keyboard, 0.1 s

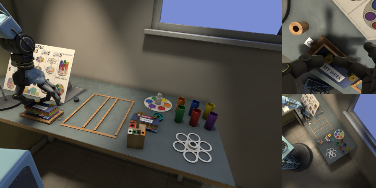R -466 417 596, 2 100 2, 90 -2 43, 17, tips 0 -22 156, 30 86 178, 0 19 159, -30 89 177. Camera 1268, 4 48 88, 100 -9 0

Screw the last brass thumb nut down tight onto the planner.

> z7 thumb 0 -1 0 index 0 2 -1 ring 0 1 0
